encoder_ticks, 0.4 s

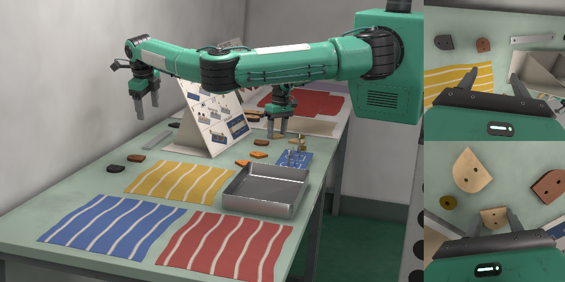R joints 64 65 -90 114 -111 73 -98, 477 -338 13, 1 0 -100, 50 87 0, 55. L joints 80 33 -78 66 -85 82 -154, 743 210 173, 0 -31 -95, -8 -95 31, 77. Torso joints 661. Base. Camera -162 1934 614, 36 -90 -26, -92 -38 6
2772,2784,1025,3341,783,2875,935,55,2956,2423,1160,2793,1080,2985,300,77,661,0,0,2048

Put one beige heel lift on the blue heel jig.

2777,2787,1028,3344,791,2881,933,40,2956,2423,1160,2794,1080,2985,300,77,661,0,0,2048
